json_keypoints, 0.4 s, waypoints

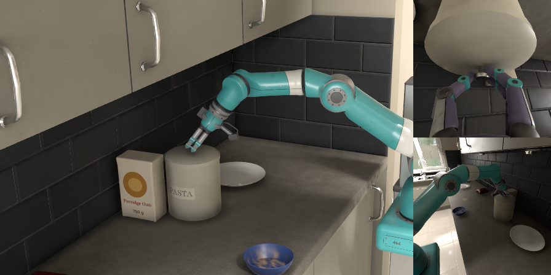R 239 -615 204, 17 -59 -79, 96 28 0, 16, tips 0 -19 122, 10 11 123, -10 13 123. Camera 1725 308 846, -81 -48 -33, -49 87 -4
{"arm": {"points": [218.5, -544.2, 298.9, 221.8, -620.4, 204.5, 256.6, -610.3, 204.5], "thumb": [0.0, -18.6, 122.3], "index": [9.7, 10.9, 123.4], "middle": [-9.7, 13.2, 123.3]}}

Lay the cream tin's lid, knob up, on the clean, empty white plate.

{"arm": {"points": [217.1, -542.5, 307.0, 228.2, -616.4, 212.6, 247.4, -610.9, 212.6], "thumb": [0.0, -6.4, 117.7], "index": [9.7, 1.7, 120.0], "middle": [-9.7, 2.9, 119.7]}}
